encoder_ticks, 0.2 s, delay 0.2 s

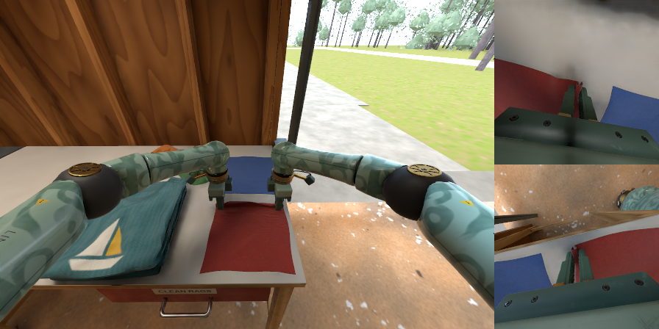R joints 95 13 -102 57 122 -92 -19, 610 -112 834, -3 0 -100, -100 0 3, 10. L joints 96 9 -104 52 124 -92 -20, 613 95 833, -4 0 -100, 100 0 -4, 10. Torso joints 267. Base. Head 0 36. Camera 183 0 1318, 81 0 -58, 0 -100 0
3130,2199,891,2694,3433,996,1831,10,3136,2153,868,2642,3458,1000,1824,10,267,0,0,2048,2048,2452

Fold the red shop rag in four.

3167,2240,890,2793,3427,993,1889,5,3169,2198,864,2751,3442,1011,1883,5,267,0,0,2048,2048,2452
